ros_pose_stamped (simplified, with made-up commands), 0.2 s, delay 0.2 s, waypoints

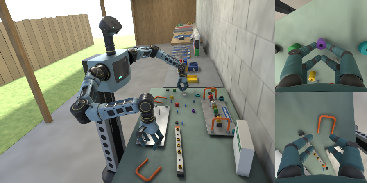R 473 -402 1033, 0 0 -100, -99 16 0, 41, tips 19 -28 131, 19 29 131, -19 28 131, -19 -28 131. L 416 514 880, 0 0 -100, 98 -21 0, 18, tips 19 17 131, 19 -17 131, -19 -6 128, -19 7 127. Base. Camera 754 -967 1607, -44 79 -43, 89 43 -12
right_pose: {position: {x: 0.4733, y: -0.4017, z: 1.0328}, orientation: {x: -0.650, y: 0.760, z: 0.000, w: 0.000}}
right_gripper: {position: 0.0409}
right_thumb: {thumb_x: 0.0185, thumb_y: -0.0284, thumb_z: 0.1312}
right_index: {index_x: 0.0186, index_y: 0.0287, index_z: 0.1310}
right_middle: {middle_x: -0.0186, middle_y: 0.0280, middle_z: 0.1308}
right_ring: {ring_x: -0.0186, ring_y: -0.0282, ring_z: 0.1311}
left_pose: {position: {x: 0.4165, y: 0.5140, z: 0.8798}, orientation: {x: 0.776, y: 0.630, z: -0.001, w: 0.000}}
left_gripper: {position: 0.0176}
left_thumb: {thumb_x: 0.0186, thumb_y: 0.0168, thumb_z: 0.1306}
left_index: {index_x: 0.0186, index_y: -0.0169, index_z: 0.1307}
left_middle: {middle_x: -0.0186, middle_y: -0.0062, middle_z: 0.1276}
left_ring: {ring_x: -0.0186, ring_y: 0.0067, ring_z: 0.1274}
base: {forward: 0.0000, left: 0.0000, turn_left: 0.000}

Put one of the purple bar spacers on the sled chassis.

right_pose: {position: {x: 0.4736, y: -0.4024, z: 1.0324}, orientation: {x: -0.644, y: 0.765, z: -0.002, w: 0.003}}
right_gripper: {position: 0.0412}
right_thumb: {thumb_x: 0.0185, thumb_y: -0.0282, thumb_z: 0.1307}
right_index: {index_x: 0.0186, index_y: 0.0281, index_z: 0.1311}
right_middle: {middle_x: -0.0186, middle_y: 0.0279, middle_z: 0.1308}
right_ring: {ring_x: -0.0186, ring_y: -0.0279, ring_z: 0.1308}
left_pose: {position: {x: 0.4083, y: 0.3942, z: 0.9124}, orientation: {x: 0.778, y: 0.629, z: 0.000, w: 0.004}}
left_gripper: {position: 0.0015}
left_thumb: {thumb_x: 0.0186, thumb_y: 0.0039, thumb_z: 0.1257}
left_index: {index_x: 0.0186, index_y: 0.0031, index_z: 0.1218}
left_middle: {middle_x: -0.0186, middle_y: 0.0038, middle_z: 0.1226}
left_ring: {ring_x: -0.0186, ring_y: -0.0033, ring_z: 0.1224}
base: {forward: -0.0001, left: 0.0001, turn_left: 0.000}
